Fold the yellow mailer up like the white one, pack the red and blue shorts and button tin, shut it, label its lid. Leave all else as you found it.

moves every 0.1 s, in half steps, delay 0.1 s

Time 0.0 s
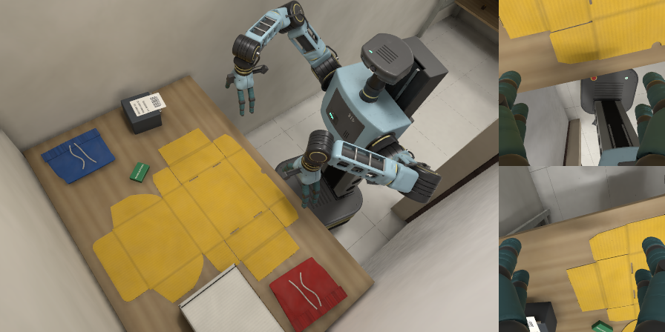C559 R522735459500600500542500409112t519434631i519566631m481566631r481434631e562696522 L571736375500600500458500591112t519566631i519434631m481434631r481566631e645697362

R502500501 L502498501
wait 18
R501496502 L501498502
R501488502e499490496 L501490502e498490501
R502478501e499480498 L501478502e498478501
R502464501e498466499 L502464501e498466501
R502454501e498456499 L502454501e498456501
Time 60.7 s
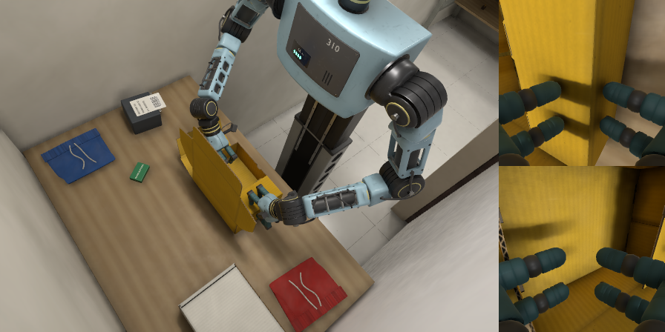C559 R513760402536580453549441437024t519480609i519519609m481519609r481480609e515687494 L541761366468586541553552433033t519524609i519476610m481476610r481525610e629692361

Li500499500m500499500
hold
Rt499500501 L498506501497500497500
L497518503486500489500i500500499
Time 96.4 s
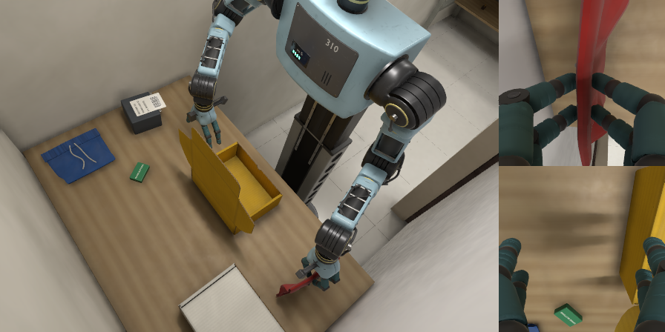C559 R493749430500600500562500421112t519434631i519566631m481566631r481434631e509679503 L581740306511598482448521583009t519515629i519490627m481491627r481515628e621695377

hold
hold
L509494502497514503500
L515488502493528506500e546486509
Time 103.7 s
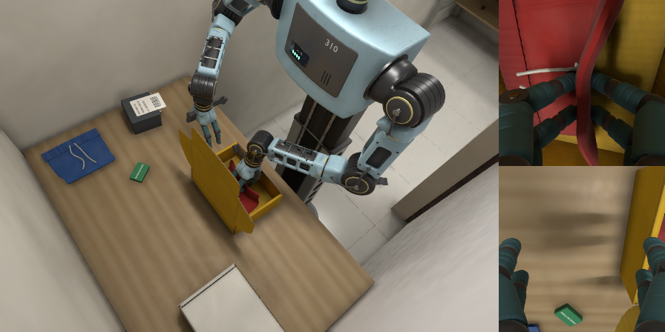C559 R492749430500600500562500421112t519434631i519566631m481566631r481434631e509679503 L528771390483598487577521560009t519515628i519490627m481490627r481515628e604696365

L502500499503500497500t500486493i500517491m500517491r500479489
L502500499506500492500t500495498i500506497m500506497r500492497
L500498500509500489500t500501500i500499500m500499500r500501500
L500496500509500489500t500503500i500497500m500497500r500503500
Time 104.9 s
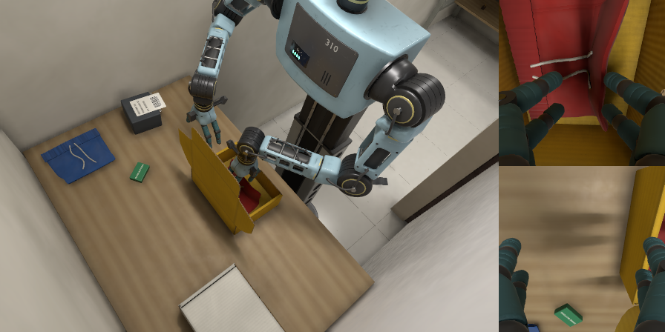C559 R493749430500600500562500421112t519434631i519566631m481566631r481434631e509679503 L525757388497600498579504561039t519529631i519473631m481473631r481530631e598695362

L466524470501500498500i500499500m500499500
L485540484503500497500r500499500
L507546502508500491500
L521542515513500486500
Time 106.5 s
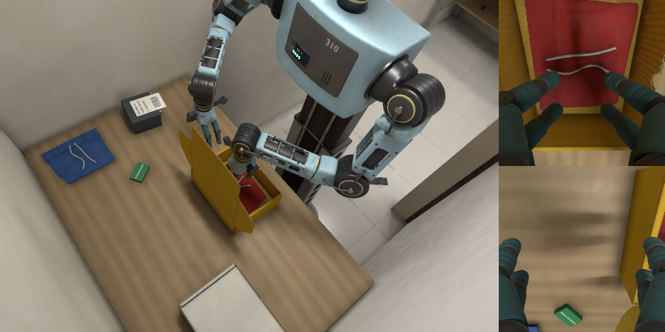C559 R493749430500600500562500421112t519434631i519566631m481566631r481434631e509679503 L524750387500600501579500561040t519529631i519472631m481472631r481528631e597695362

L502498499
hold
R482498509t500512500i500487500m500488500r500512500 L524498489
R445498526e485484513 L561498472
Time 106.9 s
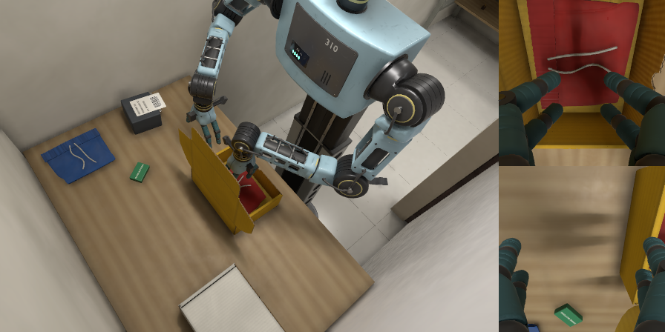C559 R492749431500600500562500421112t519436632i519565631m481565632r481436631e509679503 L525750387500600500579500561040t519529631i519472631m481472631r481528631e597695362

R409498544t500511500i500488500r500512500e474474518 L597500455e593494454
R390498551t500510499i500489499m500490499r500511499 L618500447e613486444
R385498555t500511500i500488500m500490500r500511500 L624500445
R383498555t500511500i500488500m500489500r500512500 L624500445
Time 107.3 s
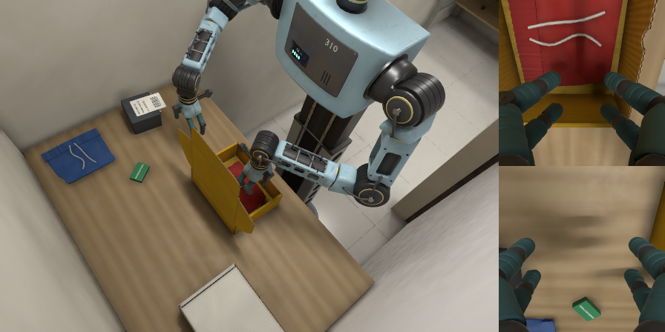C559 R475749438501600500562500421082t519452631i519549631m481550631r481451631e504674506 L542749379499600501579500561040t519529631i519472631m481472631r481528631e615694354

R383498555t500512500i500487500m500489500r500512500 L624500445
R383498555t500511500i500489500m500489500r500512500 L622500446
R405498545t500504500i500495500m500490500r500505500 L599500454
R442498530t500504500i500495500m500496500r500505500 L562500471
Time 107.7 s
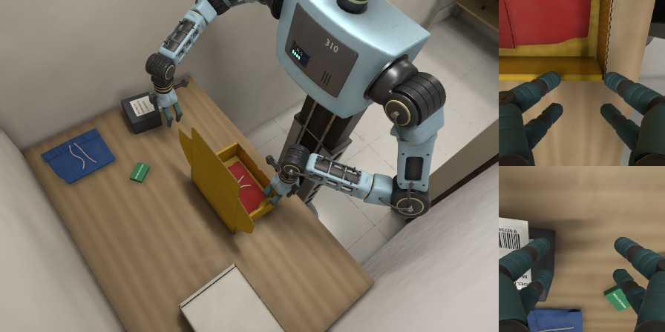C559 R454749448501600500562500421057t519464631i519537631m481537631r481463631e498670506 L563749369499600501579500561040t519529631i519472631m481472631r481528631e634684345

Rm500496500r500503500
Rm500499500
R500498500i500499500m500498500
hold
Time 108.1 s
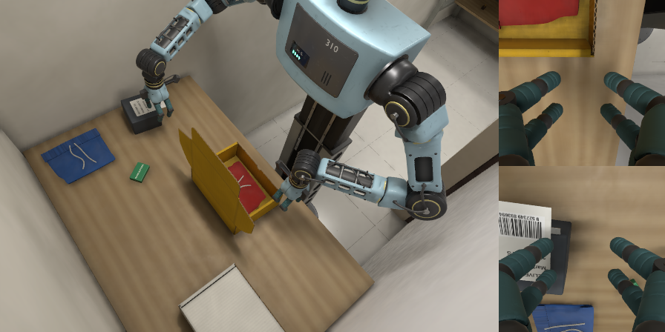C559 R452749449500600500562500421053t519466631i519534631m481536631r481465631e497670506 L565749368500600500579500561040t519529631i519472631m481472631r481528631e636682344

R502498499
hold
R504498501
R506498500 L502502499
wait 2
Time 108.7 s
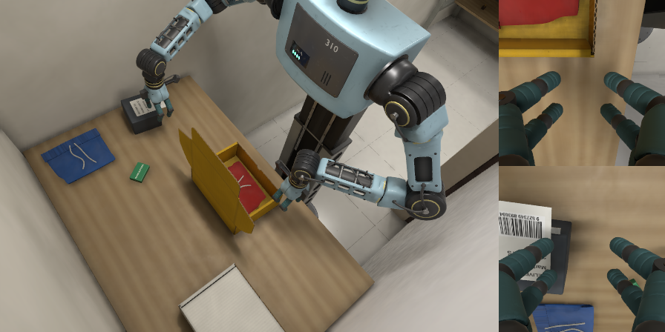C559 R452749449500600500562500421053t519466631i519534631m481535631r481465631e497670506 L565750368500600500579500561040t519529631i519472631m481472631r481528631e636682344

hold
B501500501
B508497507
B521493519
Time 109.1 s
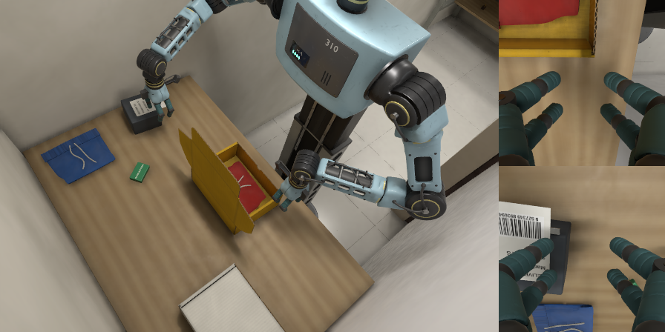C559 R451749447500600500563500422053t519466631i519534631m481535631r481465631e496670505 L564750368500600500579500562040t519529631i519472631m481472631r481528631e636682344

B535489532
B546487541
B551486545
B550486544
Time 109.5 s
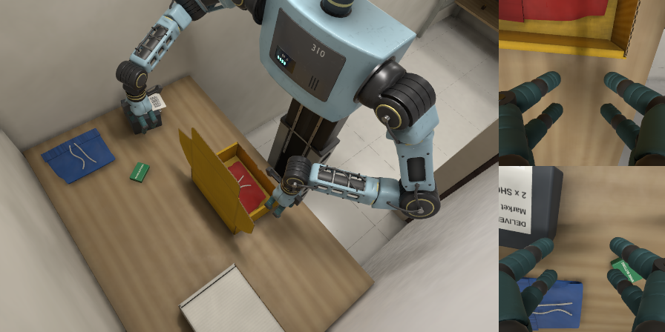C559 R434749427500600500570500429053t519466631i519534631m481535631r481465631e472670488 L554750359500600500572500569040t519529631i519472631m481472631r481528631e628683343

B543487538
B531490528
B516495515
hold
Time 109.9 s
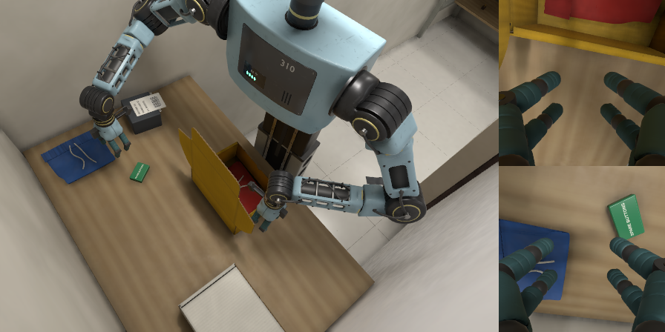C559 R420750408500600501576500435053t519466631i519534631m481535631r481465631e454669474 L546750351500600501566499575040t519529631i519472631m481472631r481528631e623682342

hold
hold
hold
hold
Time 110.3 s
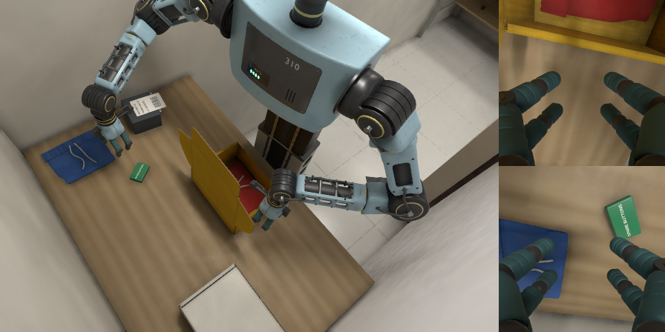C559 R422749409500600500576500435053t519466631i519534631m481535631r481465631e454670474 L548750352500600500566500575040t519529631i519472631m481472631r481528631e622682342

hold
hold
hold
L505498503
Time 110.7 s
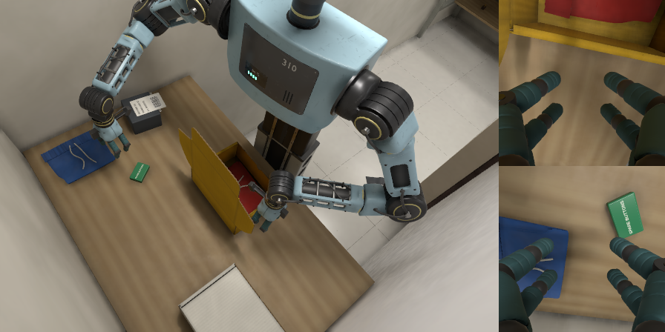C559 R421749409500600500576500435053t519466631i519534631m481535631r481465631e454670474 L547750352500600500566500575040t519529631i519472631m481472631r481528631e622682342

hold
hold
R491500496499516502500
R480498495500530506500
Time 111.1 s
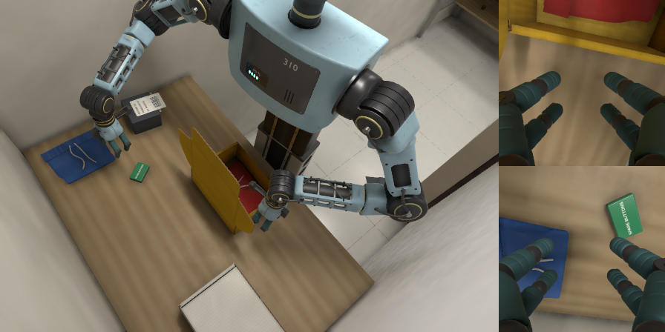C559 R421749409500600500575500434053t519466631i519534631m481535631r481465631e454670474 L547750352500600500566500575040t519529631i519472631m481472631r481528631e622682342

R473498493498542509500
R471498494498546509500
R471498494498546509500
R473498493498546509500
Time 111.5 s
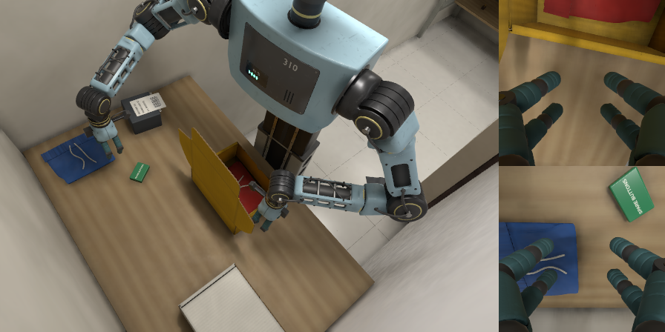C559 R416749408495600500555503417053t519466631i519534631m481535631r481465631e455672471 L547750352500600500566500575040t519529631i519472631m481472631r481528631e622682342

R473498493498546509500
R473498493496546509500
R476498495496546509500
R476498497496546507500
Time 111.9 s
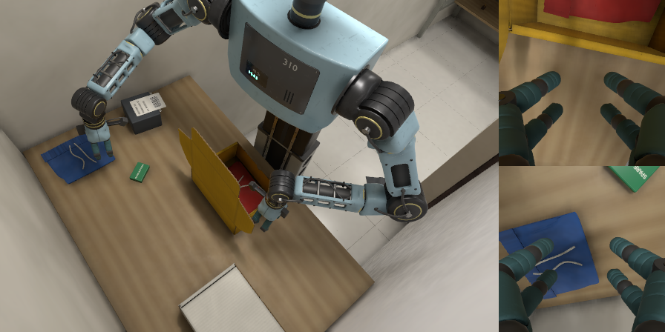C559 R410749406490600501527503404053t519466631i519534631m481535631r481465631e456675469 L547750352500600500566500575040t519529631i519472631m481472631r481528631e622682342

R478498496496546507500
R478498496496546507500
R478500496496546507500
R478500496496546507500
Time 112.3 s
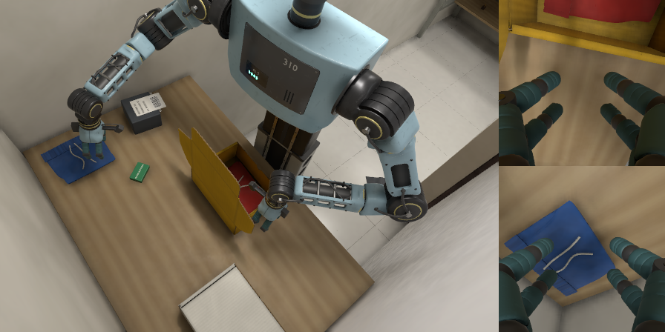C559 R407749406487599502504502400053t519466631i519534631m481535631r481465631e457678466 L547750352500600500566500575040t519529631i519472631m481472631r481528631e622682342

R480500495496546507500
R480498497496546507500
R482498497496544507500
R483498499494544508500
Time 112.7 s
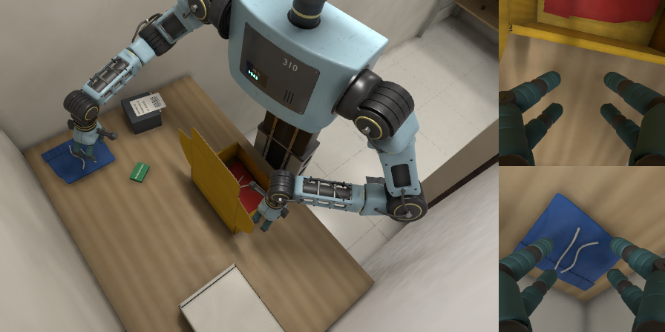C559 R403749405484599503476499403053t519466631i519534631m481535631r481465631e458680462 L547750352500600500566500575040t519529631i519472631m481472631r481528631e622682342

R485500498494546508500
R483500499494546508500
R485502498493546506500
R485500498493546506500
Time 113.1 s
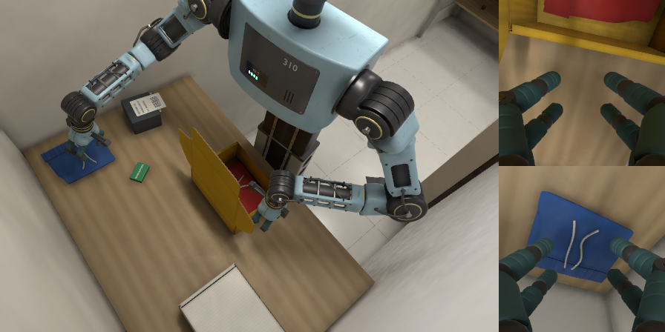C559 R399749405481598505451495413053t519466631i519534631m481535631r481465631e459682459 L547750352500600500566500575040t519529631i519472631m481472631r481528631e622682342

R487500498493546506500
R489500499495546506500
R491502498495546506500
R489502499495546506500
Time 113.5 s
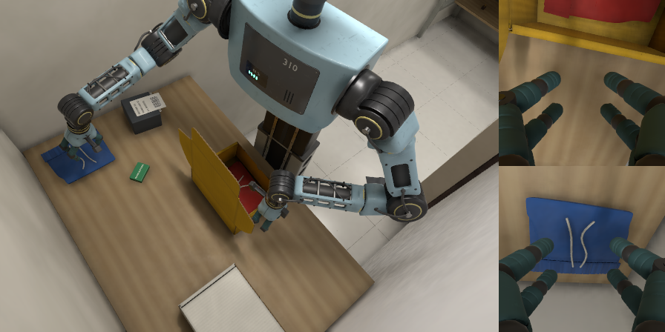C559 R397750404480598507430490430053t519466631i519534631m481535631r481465631e460684456 L547750352500600500566500575040t519529631i519472631m481472631r481528631e622682342

R491502496494544508500
R491502496494544508500
R493502498493546506500
R493502498493546506500
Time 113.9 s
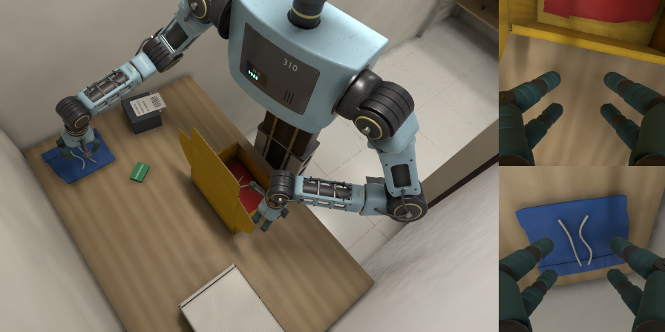C559 R395750404478597509414485451053t519466631i519534631m481535631r481465631e462686452 L547750352500600500566500575040t519529631i519472631m481472631r481528631e622682342

R495502497493546506500
R495502497493546506500
R495502497493546506500
R497504497495546506500
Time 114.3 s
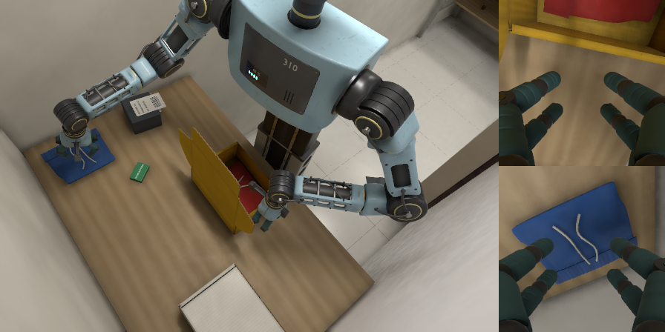C559 R394751403478597511405481477053t519466631i519534631m481535631r481465631e463687447 L547750352500600500566500575040t519529631i519472631m481472631r481528631e622682342

R499504496495546506500
R499504496496544507500
R501504496494544508500
R501504496494546508500
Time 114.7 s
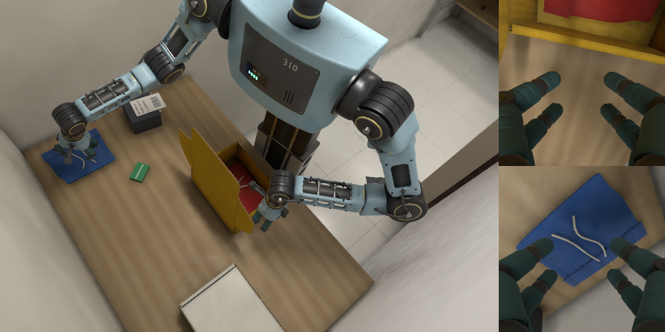C559 R393752403478596515403477507053t519466631i519534631m481535631r481465631e464688443 L547750352500600500566500575040t519529631i519472631m481472631r481528631e622682342

R501504496493546506500
R503504495495546506500
R504506493495546506500
R504506493496546507500
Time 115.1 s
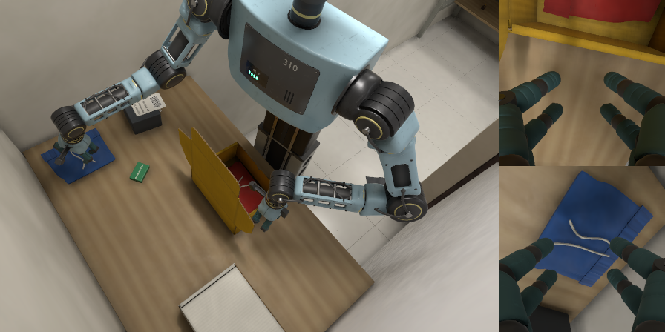C559 R393753402479596517408475531053t519466631i519534631m481535631r481465631e465689438 L547750352500600500566500575040t519529631i519472631m481472631r481528631e622682342

R506506492494546508500
R507506494496546507500
R508504491496546507500
R508504491496544507500
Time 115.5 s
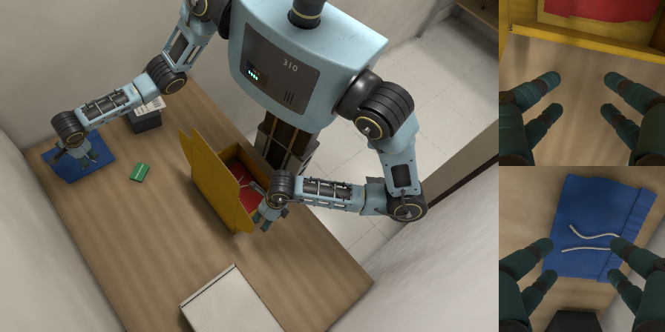C559 R394754400480596520421472555053t519466631i519534631m481535631r481465631e466689434 L547750352500600500566500575040t519529631i519472631m481472631r481528631e622682342

R510506491496544507500
R510504491496542507500
R508504493497530505500
R506500498499516502500
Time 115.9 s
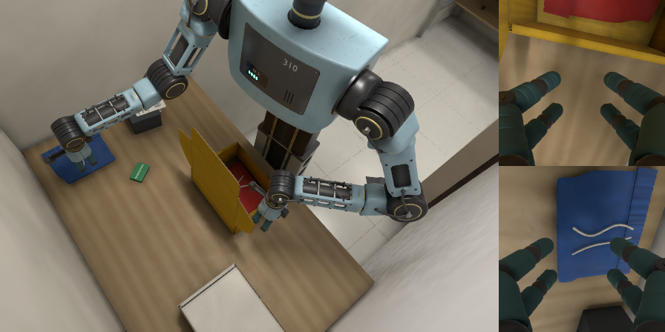C559 R395755399482596523438471573053t519466631i519534631m481535631r481465631e467689430 L547750352500600500566500575040t519529631i519472631m481472631r481528631e622682342

hold
hold
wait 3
R500500500
R498498501
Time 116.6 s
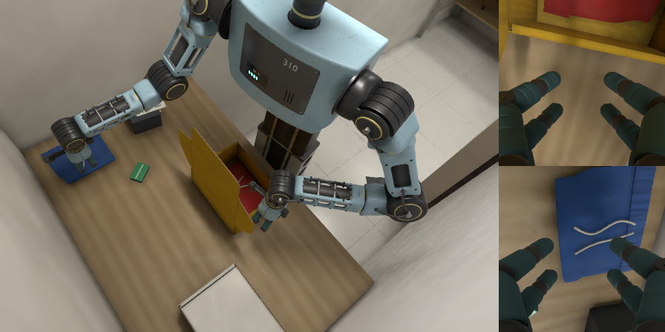C559 R395755399482596523440471574053t519466631i519534631m481535631r481465631e467689429 L547750352500600500566500575040t519529631i519472631m481472631r481528631e622682342

hold
hold
hold
R496544499500502500500
R491586496
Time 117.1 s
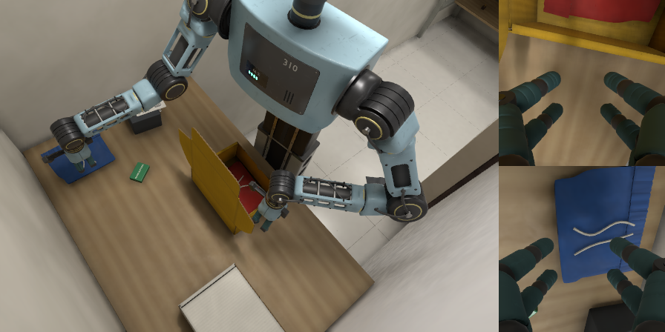C559 R395755399482596523440471574053t519466631i519534631m481535631r481465631e467689429 L547750352500600500566500575040t519529631i519472631m481472631r481528631e622682342

R491602496500502500500
R494586500
R499558502
R502534506
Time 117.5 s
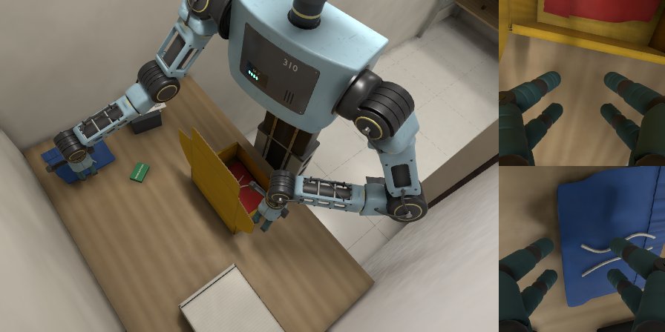C559 R393771398483596524440471575053t519466631i519534631m481535631r481466631e460684422 L547750351500600500566500575040t519529631i519472631m481472631r481528631e622682342

R498516509
R493504512
R488496516
R488492516
